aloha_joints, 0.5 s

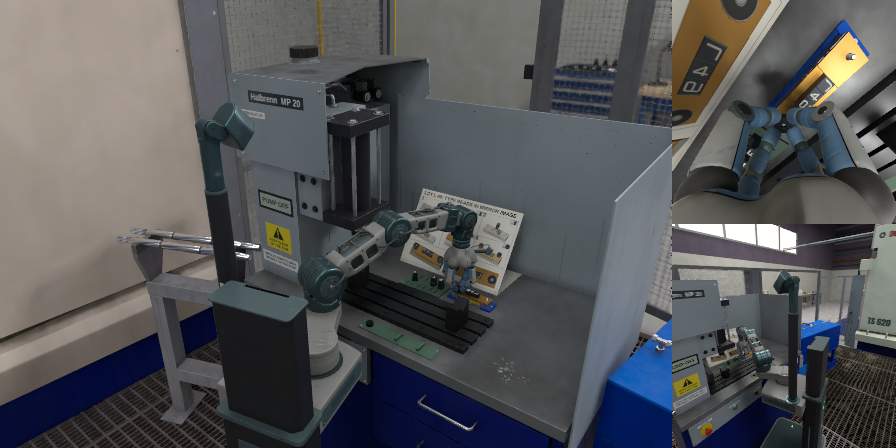R joints -19 53 60 44 0 76 164, 660 -236 34, -1 0 -100, -95 31 1, 18, tips 0 -18 157, 18 0 157, 0 18 157, -19 0 157. Torso joints 571. Base. Camera -967 -645 1034, 80 43 -42, 46 -89 -4
[-0.338, 0.917, 1.053, 0.768, 0.008, 1.330, 2.870, 0.11, 0.000, -0.018, 0.157, 0.018, 0.000, 0.157, 0.000, 0.018, 0.157, -0.019, 0.000, 0.157, 0.571, 0.000, 0.000, 0.000]

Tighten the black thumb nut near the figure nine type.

[-0.328, 0.904, 1.031, 0.775, 0.009, 1.343, 2.750, 0.13, 0.000, -0.021, 0.157, 0.020, 0.000, 0.157, 0.000, 0.021, 0.157, -0.021, 0.000, 0.158, 0.572, 0.000, 0.000, 0.000]
